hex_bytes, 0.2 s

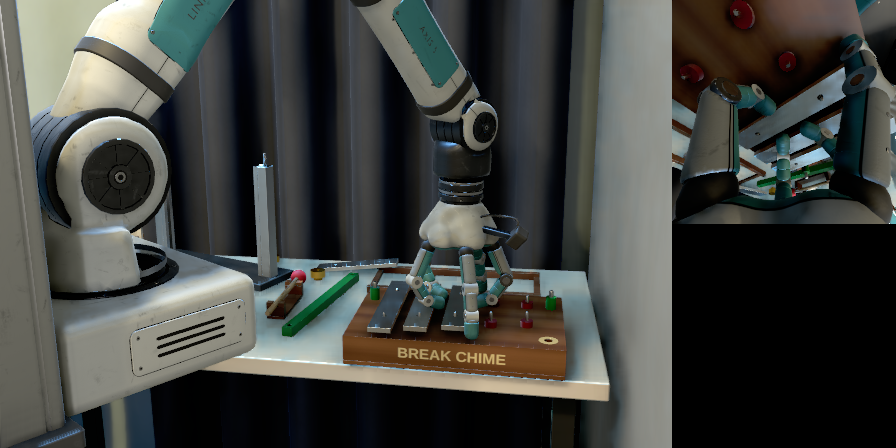R 157 393 1063, -3 100 1, -97 -3 24, 39, tips 0 -28 133, 90 -29 145, 17 21 133, -17 21 133, -91 -29 145. Base. Camera 448, -1 25 97, 100 2 0

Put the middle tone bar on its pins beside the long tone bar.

7F7814710800803855C018008118008337EB7DD8008008008008008007D17EF7E2800800800
